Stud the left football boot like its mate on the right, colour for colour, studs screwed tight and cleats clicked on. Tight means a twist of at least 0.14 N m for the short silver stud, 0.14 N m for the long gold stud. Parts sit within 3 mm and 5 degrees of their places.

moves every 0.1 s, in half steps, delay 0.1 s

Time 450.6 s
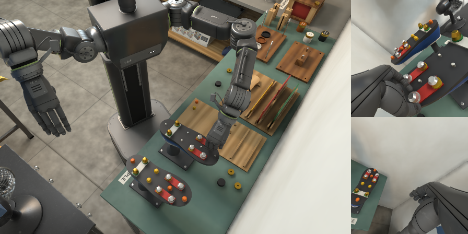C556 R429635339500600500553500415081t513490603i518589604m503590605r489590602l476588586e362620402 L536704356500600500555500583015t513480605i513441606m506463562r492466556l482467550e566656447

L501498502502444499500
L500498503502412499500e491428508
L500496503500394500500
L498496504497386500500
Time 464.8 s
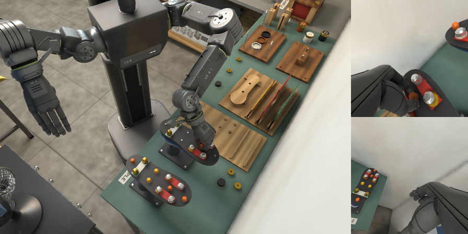C556 R429635339500600500553500415081t513490603i518589604m503590605r489590602l476588586e362620402 L527705355500600500424500565004t513473604i513449605m505463556r492465550l482466546e545637433

L501500502
Lt500497499i500503499
Lt499500500i500500501
Lt499501500i500499500
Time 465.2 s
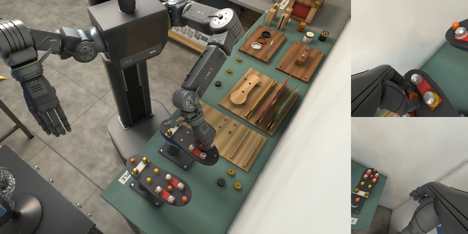C556 R429635339500600500553500415081t513490603i518589604m503590605r489590602l476588586e362620402 L527706355500600500424500565004t514473605i513449605m505463556r492465550l482466545e545637433

Lt500502500i500499500
L501498504i500498499
Lt500503500i500497500
Li500496500m500500501r500500502l500500501
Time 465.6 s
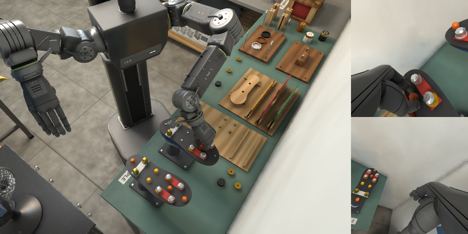C556 R429635339500600500553500415081t513490603i518589604m503590605r489590602l476588586e362620402 L527706355500600500424500565007t513475605i513447605m505463556r492465550l482466545e545637433

Lm500500502l500501503
hold
Li499499500m500500502r500500502l500500503
L500494503m500500502
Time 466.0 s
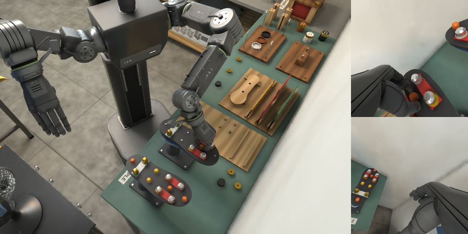C556 R429635339500600500553500415081t513490603i518589604m503590605r489590602l476588586e362620402 L527706355500600500424500565012t513477605i513443605m505463558r492465552l482467548e545637433

L500488503
L500480503t499494500i500505500m500500504r500501503
L503476503
L503480503t500494500i501506500
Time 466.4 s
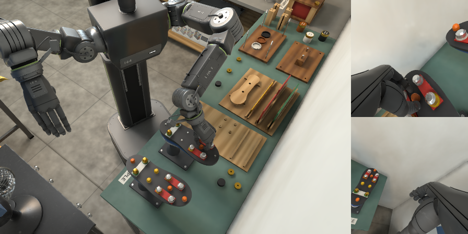C556 R429635339500600500553500415081t513490603i518589604m503590605r489590602l476588586e362620402 L527704355500600500424500565008t513475605i513445606m506464561r492466554l482467550e545637434

Lt500495500i500506500
L500494503t500495500i500506500
Lt500495500i501506500
Lt500494500i501506500
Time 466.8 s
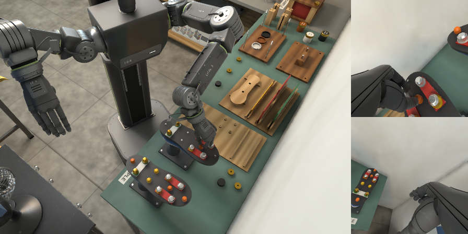C556 R429635339500600500553500415081t513490603i518589604m503590605r489590602l476588586e362620402 L527702355500600500424500565000t512468605i513452606m506463562r492466556l482467550e546636434

Lt500497499
Lt501493498i501508498m500500498r500500498l500500499
Lt501492497i501508497m500500497l500500498
Lt501494498i501506498r500500497
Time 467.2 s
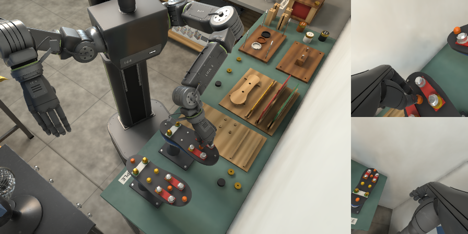C556 R429635339500600500553500415081t513490603i518589604m503590605r489590602l476588586e362620402 L527702355500600500424500565000t513465605i514456606m506463561r492466555l482467549e546636434

L500502503m500500497l500500498
L500506503r500500498
L501510504m500500498r499499499
L503512503i501505498r499499499
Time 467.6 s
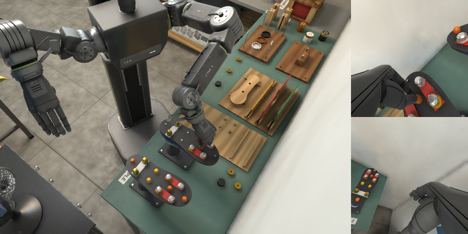C556 R429635339500600500553500415081t513490603i518589604m503590605r489590602l476588586e362620402 L527702355500600500424500565000t513465604i514456606m506463558r492466552l482467547e546636434

L503512503t501496498
L500516503t501491497i502509497r500499499l501499499
L500518503m500500498r500499498l501499498
L500522503i501508497
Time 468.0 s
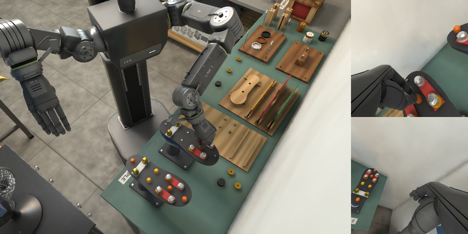C556 R429635340500600500553500415081t513490603i518589604m503590605r489590602l476588586e362620402 L527703355500600500424500565000t513465604i515457606m506463557r491465551l482466546e546637434

L501526502i500508497l500500499
L501500502r500500499
L501500502
L501498502500500500500t501492498
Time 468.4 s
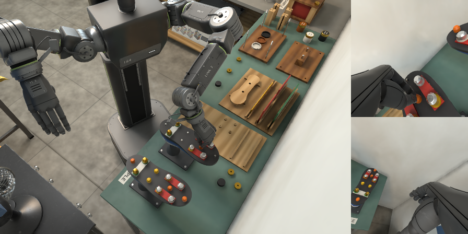C556 R429635339500600500553500415081t513490603i518589604m503590605r489590602l476588586e362620402 L527703355500600500424500565000t512464604i514457606m506463555r492465549l482466545e546637434

Lt501491497i501509497
L501500504i501509496m500499498r500499499l500499499
Li501509497
L501494507t501492497i501507497m500500499l500500499
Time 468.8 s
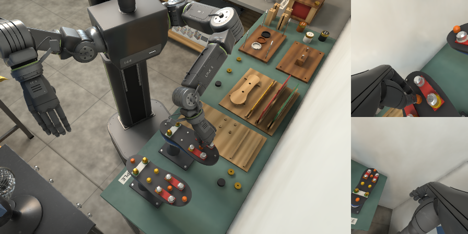C556 R429635339500600500553500415081t513490603i518589604m503590605r489590602l476588586e362620402 L527703355500600500424500565000t512465605i514457605m506463554r492464549l482465544e546637434

L499474514500502500500t501500499i500500499m500501503r500500501l501501502
L495458534500506500500t501510500i499490500m500500505r500503503l500501502
L487454564500516500500t501514500i498482501m500500505r500502506l500501504e525450547
L479460598500526500500i499486499m500500505e529432567
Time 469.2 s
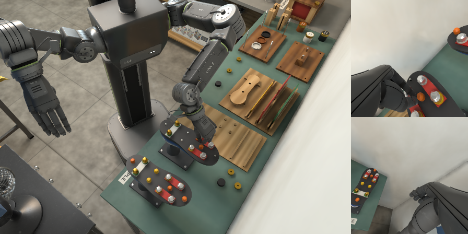C556 R429635339500600500553500415081t513490603i518589604m503590605r489590602l476588586e362620402 L527699358500600500426500567000t512470604i513453606m506463558r492466550l482466546e547635436

L474474623500530500500m500501503e538434581
L472486638501532502500i500498500m500500503r500500502l500500501e543448587
L471494644501532502500l500500501
L472510638503532500500
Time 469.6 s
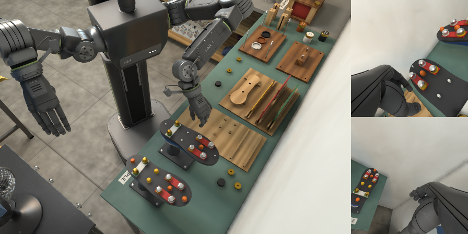C556 R429635339500600500553500415081t513490603i518589604m503590605r489590602l476588586e362620402 L522695377500600499438501578015t513480605i513442605m506463562r492466555l481467548e553624448

L474540623503534500500l501500501
L480576596503538500500
L487610564501538502500
L492626539501538502500
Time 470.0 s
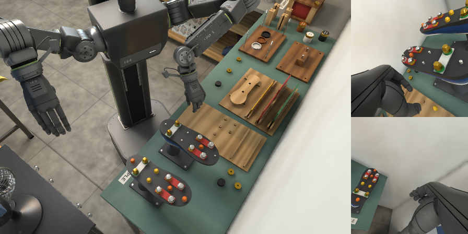C556 R429635339500600500553500415081t513490603i518589604m503590605r489590602l476588586e362620402 L519702395501600499455501589015t513480605i513442606m506463563r492466555l482467549e561624459

L494628524501538502500
L496616517501534502500
L498598513500526500500l500501501e525588489
L498582510500518500500e526586496
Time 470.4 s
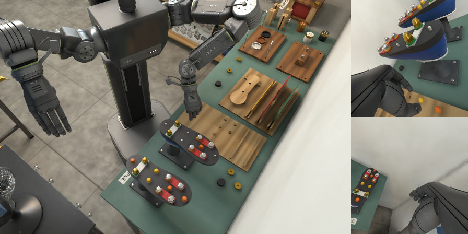C556 R429635339500600500553500415081t513490603i518589604m503590605r489590602l476588586e362620402 L518723399500600500474500597015t513480605i513442606m506463563r492466555l482467549e567638456

L498572507e523586499
L500568506e510578494
L500562506e502562490
L500550503e499544490
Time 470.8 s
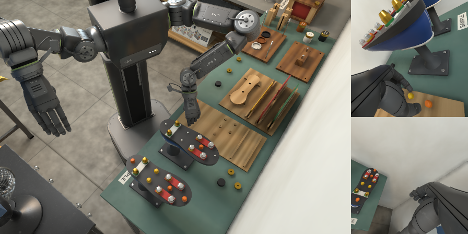C556 R429635339500600500553500415081t513490603i518589604m503590605r489590602l476588586e362620402 L518735400500600500480500598015t513480605i513442606m506463563r492466556l482468550e570652455

L500532503e499526493
hold
hold
hold
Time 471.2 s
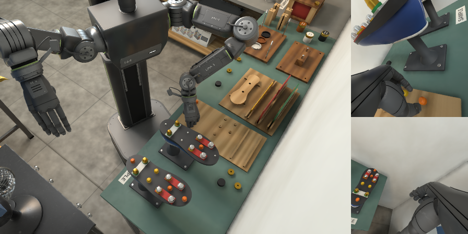C556 R429635339500600500553500415081t513490603i518589604m503590605r489590602l476588586e362620402 L517741400500600500480500598015t513480605i513442606m506463563r492466556l482468550e570658454

hold
L500514503e503524503
Re502500499 L500528500e507544508
L501534502
L501532502
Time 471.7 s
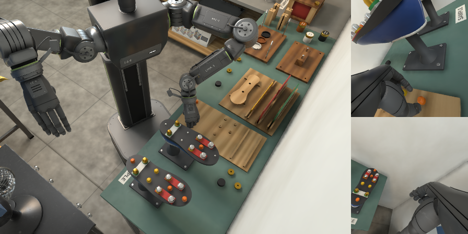C556 R429635339500600500553500415081t513490603i518589604m503590605r489590602l476588586e362620402 L517743400500600500480500598015t513480605i513442606m506463563r492466556l482468550e571661454

L500528503
L500524503
L500516503
hold
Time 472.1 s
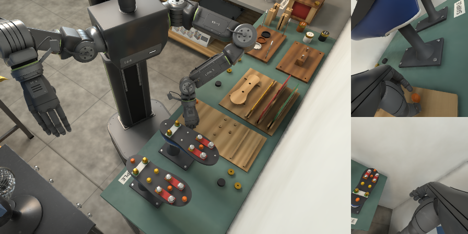C556 R429635339500600500553500415081t513490603i518589604m503590605r489590602l476588586e362620402 L517748400500600500480500598015t513480605i513442606m506463563r492466556l482468550e571667454

hold
Lt500496500i500504500
Lt500494500i500506500
Li500507500
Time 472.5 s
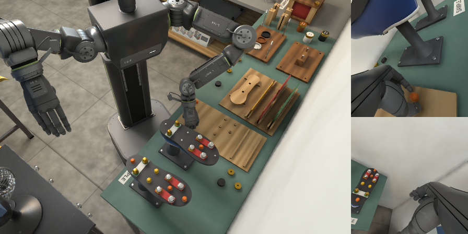C556 R429635339500600500553500415081t513490603i518589604m503590605r489590602l476588586e362620402 L518749400500600500480500598012t513478605i513443606m506463563r492466556l482468550e571667454

Lt500495500i501507500
Lt500495500i501507500
Lt500499499
Lt500495498i501508497m500500499r500500499l500499499
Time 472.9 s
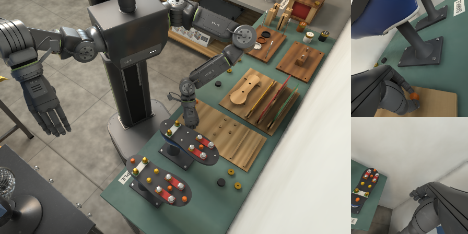C556 R429635339500600500553500415081t513490603i518589604m503590605r489590602l476588586e362620402 L518749400500600500480500598005t513474605i513448607m506463563r492466556l482468550e571667454

Lt500493498i501508497m500500497r500500497l501500498
Lt501491498i501508497l501500498
Li501507498m500500497l500500498
Lm500500497r500500498l500500498
Lr500500498l500500498
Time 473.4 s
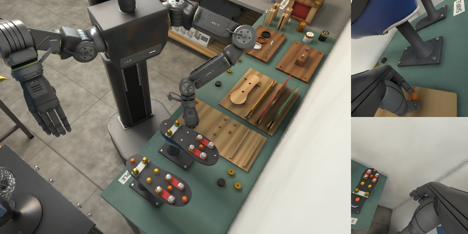C556 R429635339500600500553500415081t513490603i518589604m503590605r489590602l476588586e362620402 L517749400500600500480500598005t512474605i513451606m506463560r492467553l482467548e571667454

Lm500500497l500499498
hold
Lr500499499
L500488500
L500468500
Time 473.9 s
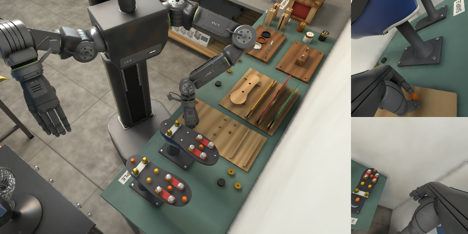C556 R429635339500600500553500415081t513490603i518589604m503590605r489590602l476588586e362620402 L517749400500600500480500598005t512474605i513450606m506463556r492466551l482466545e571667454

L500438500e505454509
L503406500e505432515
L503382497e506412522
L503368495e502404527
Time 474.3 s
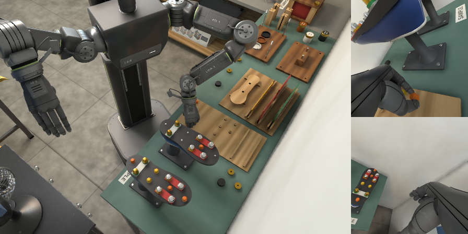C556 R429635339500600500553500415081t513490603i518589604m503590605r489590602l476588586e362620402 L518741400500600500480500598005t513474605i513450606m506463556r492466550l482466545e571661456

L505364493e499402533
L503362492e495404536
L505362488e492410539
L507364481e487418537
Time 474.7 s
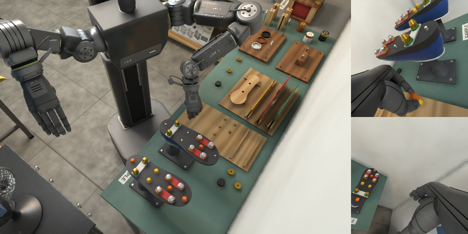C556 R429635339500600500553500415081t513490603i518589604m503590605r489590602l476588586e362620402 L518719398500600500480500598005t513474605i513450606m506463556r492466550l482466545e572645461

L517378462e485434526
L527404434e481454503
L539438405
L546468386
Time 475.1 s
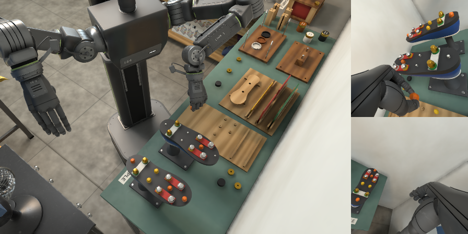C556 R429635339500600500553500415081t513490603i518589604m503590605r489590602l476588586e362620402 L521698392500600500480500598005t513474605i513450606m506463556r492466550l482466545e569634465

L550490377
L552502373e472522431
L551506376497498500500e468526430
L551508379e466534427
